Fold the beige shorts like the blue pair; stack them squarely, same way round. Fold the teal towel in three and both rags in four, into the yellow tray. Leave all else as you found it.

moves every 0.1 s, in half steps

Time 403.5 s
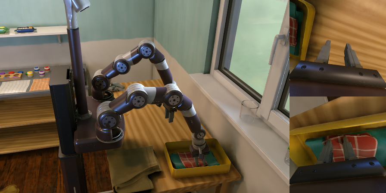C530 R580762512517599502402517488030e531647505 L541735582500600500462500593040e503619583

hold
R499500498
R499500498499498498500
R499502496
R499502496
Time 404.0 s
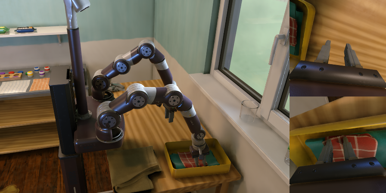C530 R580763511517598502402517487030e531648504 L541735582500600500462500593040e503619583

R500502494
R500502492
R500504492
R500504494
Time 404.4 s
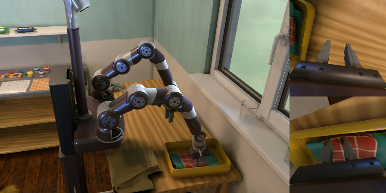C530 R581764510517598502402517487030e531649503 L541735582500600500462500593040e503619583

R500502494
R500500494
R501500496
R499500496
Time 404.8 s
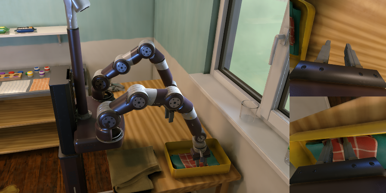C530 R581765509517598502402517487030e531649502 L541735582500600500462500593040e503619583

hold
hold
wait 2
R498492501
R500484500
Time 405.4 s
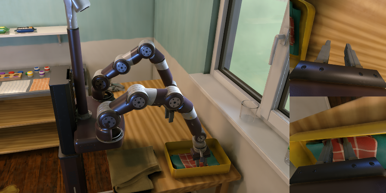C530 R581764508517598502402518487030e531649502 L541735582500600500462500593040e503619583

R498476501
R498470499
R498464501
R498460501
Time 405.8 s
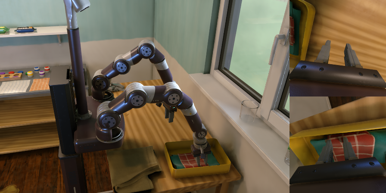C530 R581757508518598502402518487030e530644502 L541735582500600500462500593040e503619583

R494460502501502502500
R495458504501502504500
R492460509500500506500
R489462512
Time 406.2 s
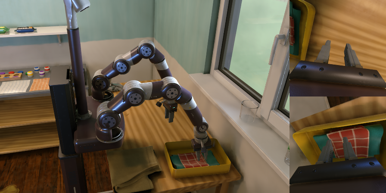C530 R580748509515599502402515488030e528637502 L541735582500600500462500593040e503619583

R489466512499500504500
R488470510
R492476509501500502500
R493482506501500502500
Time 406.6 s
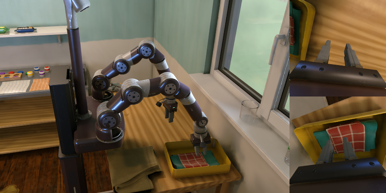C530 R578743511513599502402513488030e525632503 L541735582500600500462500593040e503619583

hold
hold
R498498501
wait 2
B500503501
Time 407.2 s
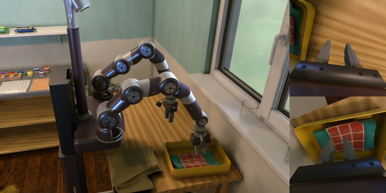C530 R578742511513599502402513488030e525632503 L541735582500600500462500593040e503619583

B499509503
B498516506
B497523508
B497529511
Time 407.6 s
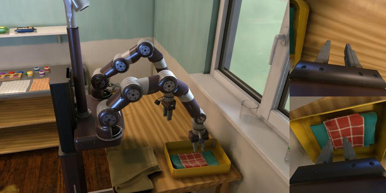C530 R577742520513599502402513487030e523632511 L538735590500600500461500592040e500619591

B496535513
B495540515
B494546517
B494551519
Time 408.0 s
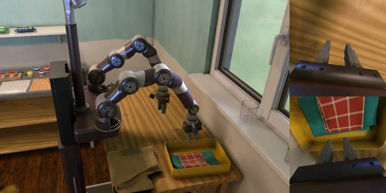C530 R571742543512599503402513482030e519632532 L530735611500600500457500590040e492619610

B493556520
B493560522
B492563524
B492565524
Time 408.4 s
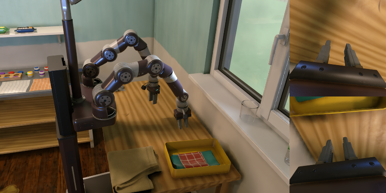C530 R562742577512599503404513476030e510632562 L516735642500600500451500587040e478619638

B491569525
B491570526
B491571527
B491571526
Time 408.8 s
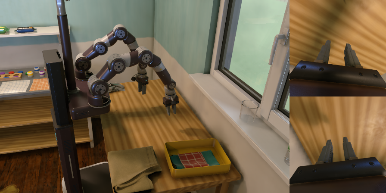C530 R547742615512599504406513468030e497632596 L496735677500600500444500583040e459619670

B490572527
B490572527
B491570526
B492567524
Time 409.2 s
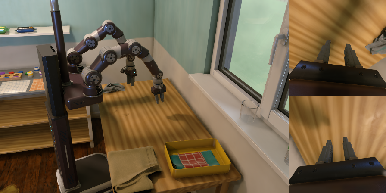C530 R529742654512599505409513461030e481632631 L473735711500600499438500578040e437619701

B492565524
B492563523
B492559522
B493554520
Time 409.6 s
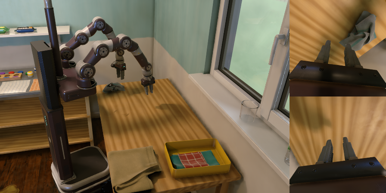C530 R512742686511599506412513454030e465632660 L452735739500600499432500574040e416619727

B494549519
B495545517
B496539514
B496534512
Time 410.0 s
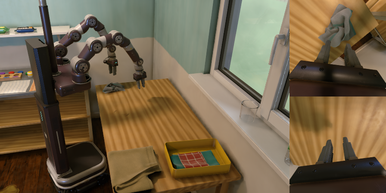C530 R497742709511599506414513450030e452632680 L435735759500600499429500570040e400619745

B496527510
B497521508
B499513505
B500507503
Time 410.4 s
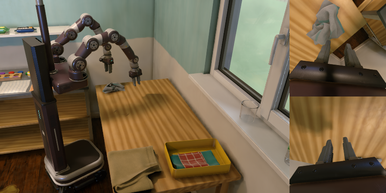C530 R489742720511599507416513448030e445632690 L426735768500600499427501568040e391619753

hold
hold
hold
hold
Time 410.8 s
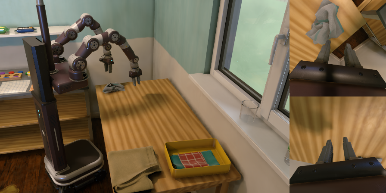C530 R490742720511599507416513448030e445632690 L426735768500600500427500568040e391619754

hold
hold
hold
L498506499
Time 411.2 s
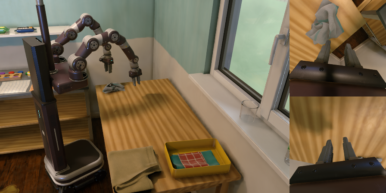C530 R489742720511599507416513448030e445632690 L426735768500600500427500568040e391619754

L498514499
L496526499
L495534497499500498503
L495542497499498498500
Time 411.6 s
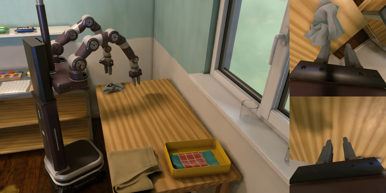C530 R489742720511599507416513448030e445632690 L425741768500600499427501568043e393623755

L498548499499498498494
L498550499
L497548497499500498500
L497548497
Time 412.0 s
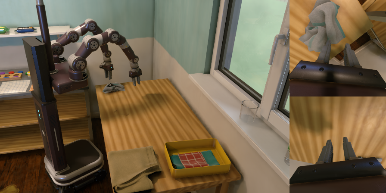C530 R490742720511599507416513448030e445632690 L425750768501600499426501567037e397631757

L498550499499498498500
L499550498
L499548498499500498500
L499542498
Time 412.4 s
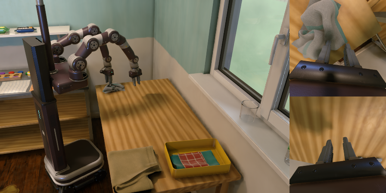C530 R489742720511599507416513448030e445632690 L425763767501600498426502567037e401641759

L499536498
L499528498
L499518498
L498508499
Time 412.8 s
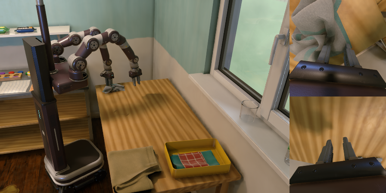C530 R489742720511599507416513448030e445632690 L426770767502600498426502567037e403646759

hold
hold
hold
hold
L497500505500504500500
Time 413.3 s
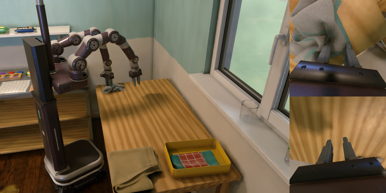C530 R489742720511599507416513448030e445632690 L425770767502600498426503567037e403647759

L494500508500506500500
L491498511499508498500
L492498509499508498500
L495498505
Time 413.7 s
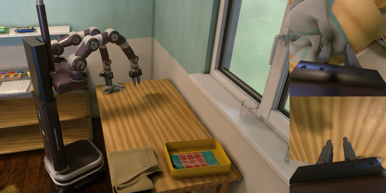C530 R489742720511599507416513448030e445632690 L424770769502600498430503571037e402647761

hold
hold
hold
L498490499
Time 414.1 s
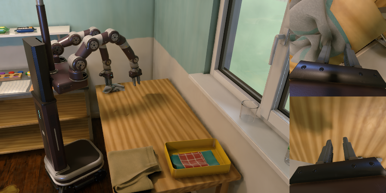C530 R489742720511599507416513448030e445632690 L424770770502600498430503571037e402647761

L498482499502500501503
L498482501
L499484502500500500493
L493486504
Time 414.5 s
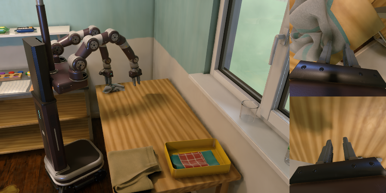C530 R489742720511599507416513448030e445632690 L424766770502600499430502571033e401644761

L490488507
L491492507
hold
hold
hold
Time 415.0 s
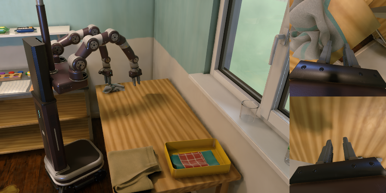C530 R489742720511599507416513448030e445632690 L423765771502600498430502571033e400642762

L498506499
L498514499
L498516499500498500500
L498514501
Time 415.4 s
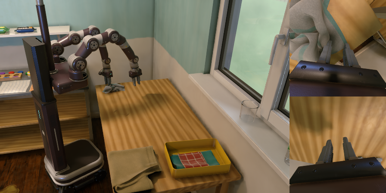C530 R489742720511599507416513448030e445632690 L423768771502600498429502571033e401645762

L498514501
L498514499500498500500
L498508499
hold
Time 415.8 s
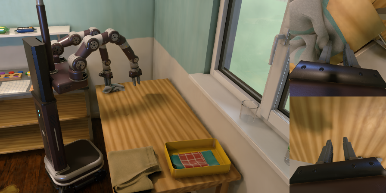C530 R489742720511599507416513448030e445632690 L423771771501600498429502570033e401647762

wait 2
L498500499
L498502499
L498504501
L498504501
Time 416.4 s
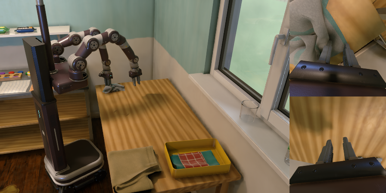C530 R489742720511599507416513448030e445632690 L423772771501600498429502570033e402648762

L498504499
L498504499
hold
L498504499500500500493
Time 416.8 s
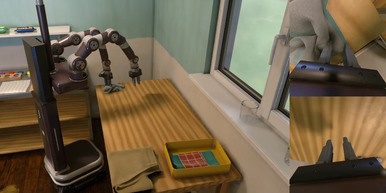C530 R489742720511599507416513448030e445632690 L423772771501600499429502570033e402648762

hold
L498502499
hold
L499502498499500498497
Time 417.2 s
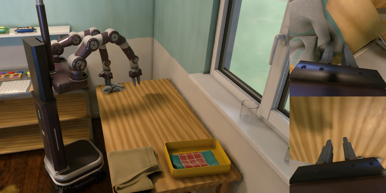C530 R489742720511599507416513448030e445632690 L422772771501600499429502570026e402648762

hold
L498504499500500500494
hold
L499502498498500501495
